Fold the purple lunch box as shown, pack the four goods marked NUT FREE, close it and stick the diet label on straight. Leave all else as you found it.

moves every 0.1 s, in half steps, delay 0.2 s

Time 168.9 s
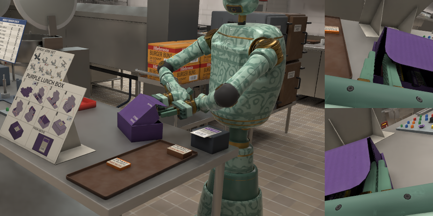C516 R474618685407514466466507594001e506588770 L501615643409517462461497592016e564581598

L453474458525538468500
L453478462525538468525
L449482462527538468500e553416470
L446484468527538468500e531438486
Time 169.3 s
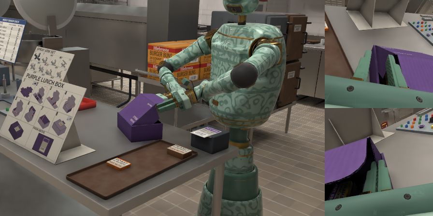C516 R475618684407514466466506594001e506588770 L496607633409540489483487598029e574554580

L446486468527538468500e493424507
L453484480524532476525
L464484495517522485500
L473494506511514491500
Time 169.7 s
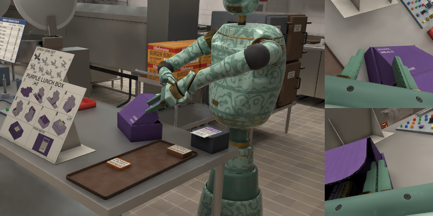C516 R474618685407514466466506594001e506589770 L485605626423560524505469595054e580538578

L479500510509512491500e457468537
L483504513509514489500e468494524
L485510511509514487500e471514516
L485512509507514487500e475516514
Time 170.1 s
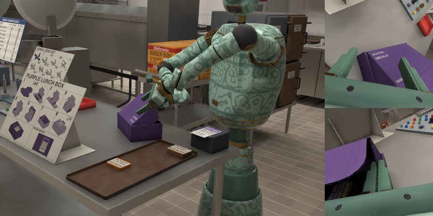C516 R474618685407514466466506594001e506589770 L478603626433563540515459590079e569524587

L483506511507514489500e470516518
L481504513509514489500e470518520
L481504513509514489505e470526518
Re500500498 L478520524513518485500e460548527
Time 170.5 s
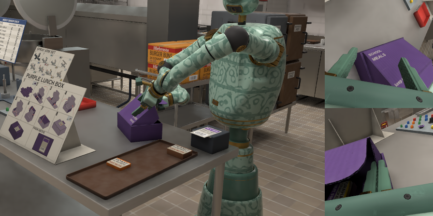C516 R474618685407514466466506594001e506588770 L474605628445566551520451585079e563527590

L472544544518526479500e438586547
L471560558518526479500e435606563
L479570561511514487500e457598555
R502500500500498500515 L486564553e479574536
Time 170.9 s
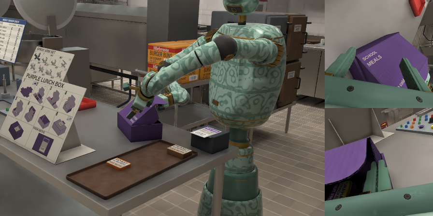C516 R475618684407514466466506594001e506588770 L469610634462566565526440576084e553539598

R502500502502496500500 L494534528e495538514
R502498504506496502500 L500508506e502510498
R504498504506496502500 Le502498496
R513498507
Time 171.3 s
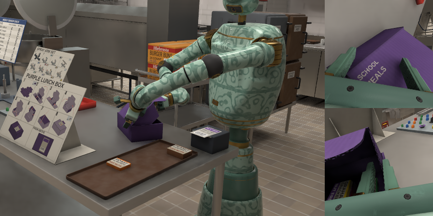C516 R475618685408514464465506593016e505588770 L466623645471564571527435571084e547555606

R537494517
R548488532502496498500
R521478558509488489500e488458571
R490462569516480477497e472402596 L500498502
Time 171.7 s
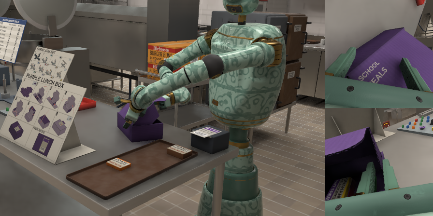C516 R478618687408514463463503593016e506588773 L466623645470564570527435571084e547555606

R479424542520474472500e469370584
R488398501523472468495e470362552
R514412449523470466500e468384493
R535442413523470468494e465412441
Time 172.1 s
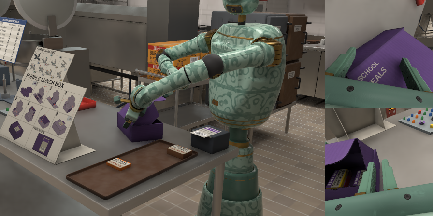C516 R479608698417531453450499587013e502571790 L465623645470564570527435571084e547555606

R549476396516476477500e468454403
R553502394509486485500e475486384
R550510402e485504382
R540508423
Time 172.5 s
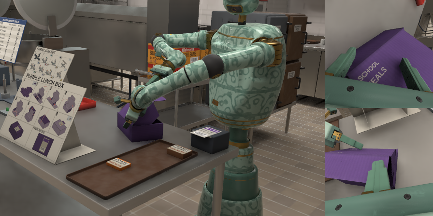C516 R485596682438556445433499575000e495552780 L466623645470564570527435571084e547555606

R523504460500500500500
hold
hold
hold
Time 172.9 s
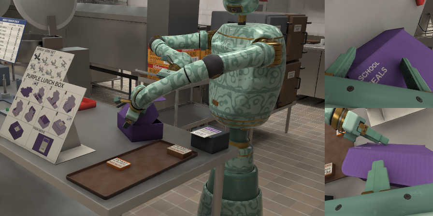C516 R493598665441559445432500573000e493554760 L466623645470564570527435571084e547555606

R500510500 L506494502
R498522502 L512490505
R498532504 L510496503
R498538502 L504502502
